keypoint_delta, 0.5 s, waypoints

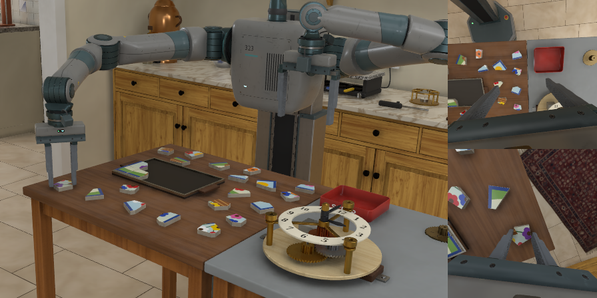R -429 587 1560, 0 100 0, -94 0 -34, 50. L 228 364 1520, 0 100 0, 85 0 -53, 128. Base. Camera 607, 1 29 96, 100 -4 0

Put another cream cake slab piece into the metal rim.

R504476502496500498504500504 L500500500 B500500500
